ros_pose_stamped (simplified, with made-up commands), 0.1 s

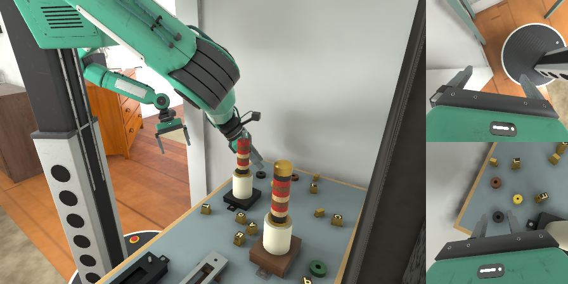R 516 30 837, 61 -1 -79, -2 -100 0, 45. L 166 265 777, 29 -28 -91, -88 -46 -14, 110. Base. Camera 451 -747 1254, -11 91 -40, 99 10 -3
right_pose: {position: {x: 0.5155, y: 0.0300, z: 0.8369}, orientation: {x: 0.947, y: -0.007, z: 0.321, w: 0.005}}
right_gripper: {position: 0.0446}
left_pose: {position: {x: 0.1656, y: 0.2647, z: 0.7769}, orientation: {x: 0.830, y: -0.518, z: 0.201, w: 0.044}}
left_gripper: {position: 0.1100}
base: {forward: 0.0000, left: 0.0000, turn_left: 0.000}

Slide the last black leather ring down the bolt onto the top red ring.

right_pose: {position: {x: 0.5217, y: 0.0296, z: 0.8160}, orientation: {x: 0.947, y: -0.007, z: 0.321, w: 0.005}}
left_pose: {position: {x: 0.1656, y: 0.2649, z: 0.7768}, orientation: {x: 0.830, y: -0.518, z: 0.201, w: 0.044}}
